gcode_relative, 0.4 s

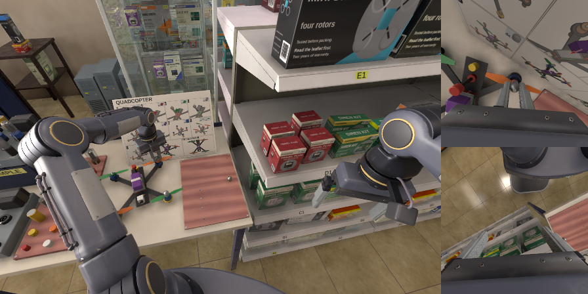R 307 -204 305, 0 0 -100, 0 100 0, 110. L 530 420 62, 0 0 -100, 79 -61 0, 18. Base. Camera 50 19 701, 68 16 -72, 23 -97 0

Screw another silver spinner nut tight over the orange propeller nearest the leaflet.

T2 G91 G1 X-0.1 Y0.1 Z-0.3 A0.1 B-0.2 C-17.2 S32.6
